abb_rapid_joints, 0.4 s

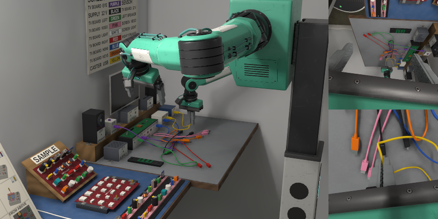R joints 21 59 -53 99 50 -76 136, 451 -435 66, -3 -14 -99, 98 -18 0, 2. L joints 59 91 -66 134 108 -63 -60, 377 306 389, 3 -51 -86, 99 -10 10, 110. Torso joints 849. Base. Camera -227 1705 803, 34 -89 -29, -93 -36 1
T_ROB_R: MoveAbsJ [21.4,59.4,-52.7,98.8,49.7,-76.0,136.4], vmax, fine, tool0;
T_ROB_R: g_MoveTo 2.3;
T_ROB_L: MoveAbsJ [58.6,90.7,-65.9,133.9,107.8,-62.8,-60.3], vmax, fine, tool0;
T_ROB_L: g_MoveTo 110.0;
Set_torso [848.8];
Set_base [0.0,0.0,0.0];

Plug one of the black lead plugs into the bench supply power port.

T_ROB_R: MoveAbsJ [22.4,61.4,-53.1,100.2,51.8,-76.2,136.2], vmax, fine, tool0;
T_ROB_R: g_MoveTo 0.0;
T_ROB_L: MoveAbsJ [58.7,90.7,-65.8,133.9,107.9,-62.9,-60.2], vmax, fine, tool0;
Set_torso [847.7];
Set_base [-0.1,0.0,0.0];
